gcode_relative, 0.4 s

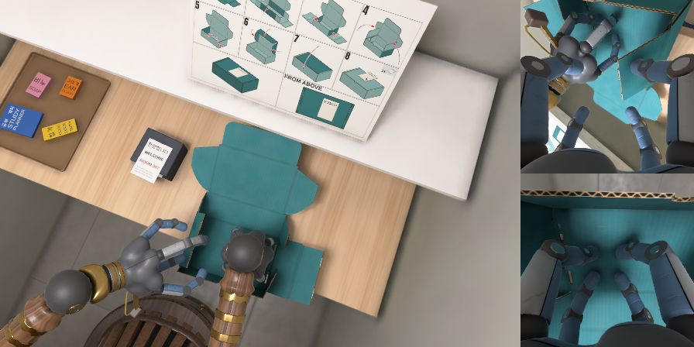R 576 -220 21, 0 0 -100, 64 77 0, 44, tips 0 -31 178, 32 0 179, -1 32 179, -31 0 178. L 535 -90 190, 52 -55 -66, -51 42 -75, 100, tips 0 60 178, 60 0 179, 0 -60 179, -60 0 179. Base. Camera 573 -262 1134, 21 8 -97, 35 -94 0

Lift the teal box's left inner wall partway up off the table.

T1 G91 G1 X0.1 Y-0.3 Z-0.2 A0.0 B0.0 C0.0 S47.6
T1 M100 (ring) -0.9 -0.4 1.0
T2 G91 G1 X1.9 Y-7.9 Z-2.1 A1.0 B0.7 C0.9 S98.3
